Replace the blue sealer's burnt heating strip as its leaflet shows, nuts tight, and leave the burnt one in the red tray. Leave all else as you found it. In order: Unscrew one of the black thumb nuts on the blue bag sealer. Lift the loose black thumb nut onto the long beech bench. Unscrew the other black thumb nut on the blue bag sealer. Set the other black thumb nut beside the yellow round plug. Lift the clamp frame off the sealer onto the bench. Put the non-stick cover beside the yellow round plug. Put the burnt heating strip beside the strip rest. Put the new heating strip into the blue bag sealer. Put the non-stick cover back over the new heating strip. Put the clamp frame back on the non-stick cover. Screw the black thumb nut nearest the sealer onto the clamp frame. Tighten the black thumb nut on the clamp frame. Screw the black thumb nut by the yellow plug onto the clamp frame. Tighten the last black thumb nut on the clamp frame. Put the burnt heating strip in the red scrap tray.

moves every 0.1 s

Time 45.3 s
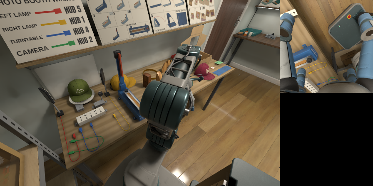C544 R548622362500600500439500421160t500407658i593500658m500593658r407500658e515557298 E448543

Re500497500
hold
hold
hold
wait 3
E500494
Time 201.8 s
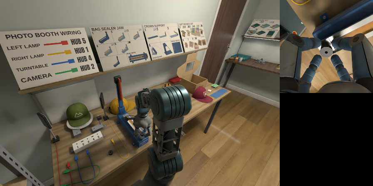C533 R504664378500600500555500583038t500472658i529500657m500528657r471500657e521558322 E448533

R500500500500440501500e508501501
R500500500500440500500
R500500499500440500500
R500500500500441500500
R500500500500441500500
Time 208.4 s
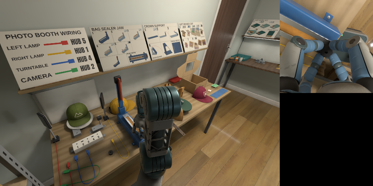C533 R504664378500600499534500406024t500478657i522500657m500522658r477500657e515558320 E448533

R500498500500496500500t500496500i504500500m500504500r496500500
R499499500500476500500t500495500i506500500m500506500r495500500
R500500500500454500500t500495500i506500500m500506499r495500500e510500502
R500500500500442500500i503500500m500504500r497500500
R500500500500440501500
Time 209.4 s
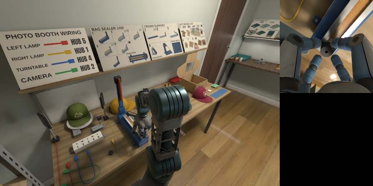C533 R504664378500600500586500552037t500472657i528500657m500529657r472500657e520558322 E448533

R500500500500440501500
R500500499500440501500
R500500500500440500500
R499500500500440500500
R500500500500441500500
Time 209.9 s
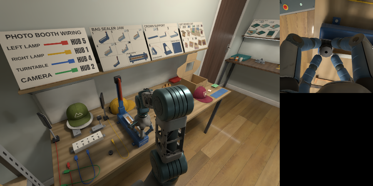C533 R504664378500600499492501600037t500472657i528500657m500529657r472500657e523558322 E448533

R500500500500441500500
R500500500500440500500
R500500500500440500500
R500500500500440501500
R500500500500441501500
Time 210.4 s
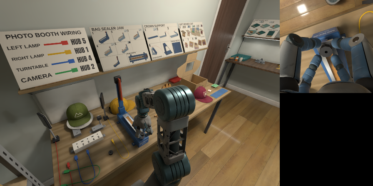C533 R504664378499600499408500539037t500472657i528500657m500529657r472500657e525559322 E448533

R500499500501441500500
R500499500501440500500
R500500500500440500500
R500500500500440500500e504503500
R499500500501440500500
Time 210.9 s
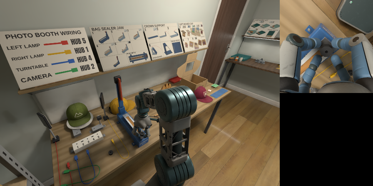C533 R504664378500600499424499436037t500472657i528500657m500529657r472500657e526559322 E448533

R500499499501440500500
R500500500500441500500
R500500500500441500500
R500500500500444500500
R500500500500464500500
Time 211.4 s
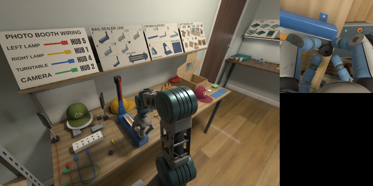C533 R504664378500600499516499401037t500472657i528500657m500529657r472500657e526560322 E448533

hold
hold
hold
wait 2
R500501500
hold
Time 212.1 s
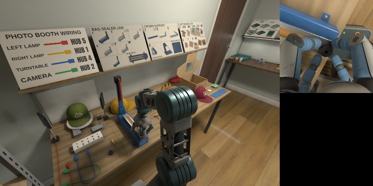C533 R504664378500600499521499402037t500472657i528500657m500529657r472500657e526560322 E448533

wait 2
Rt500504500i496500500m500495500r504500500
hold
Rt500504500m500495500r504500500
R500500500500503500500t500504500i496500500m500495500r504500500
R500500500500524500500t500504500i496500500m500495500r504500500
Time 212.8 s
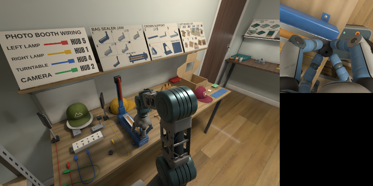C533 R504664378500600499519499402028t500477657i524500657m500523658r476500657e526560323 E448533

R500500500500546500500t500504500m500498500r504500500
R500500500500557500500t500499500i496500500m500500499r504500500
R500500500500560500500t500503498i496500498m500493497r504500498e501500500
R499500500500560500500t500509496i488500494m500484493r512500494
R500500500500560500500t500515493i480500489m500477488r520500489
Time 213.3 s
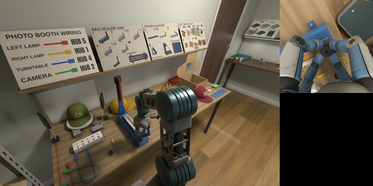C533 R504664378500600500429500429024t500478657i521500657m500522657r479500657e526559322 E448533

R500500500499560500500t500515493i479500489m500477488r521500489
R500499500499560500500m500477488
R500499500500560500500
R500499500500560499500e500500500
R500499500499560500500
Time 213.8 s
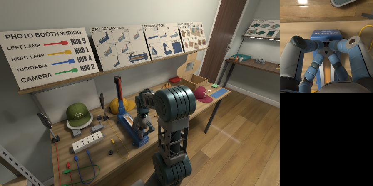C533 R504665378500600500405500531023t500479657i521500657m500521657r480500657e525559322 E448533

R500499500499560500500
R499499500500560500500
R499499500500560500500
R500499500500560500500
R500499500499560500500
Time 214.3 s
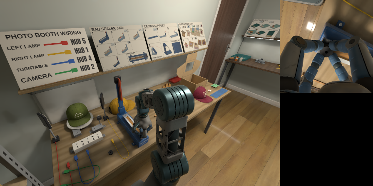C533 R504665378500600500485500599023t500479657i521500657m500521657r480500657e524558322 E448533

R500499500500560500500
R499499500500559500500e499500499
R499499500500559500500
R500499500500560500500
R499499500500560500500
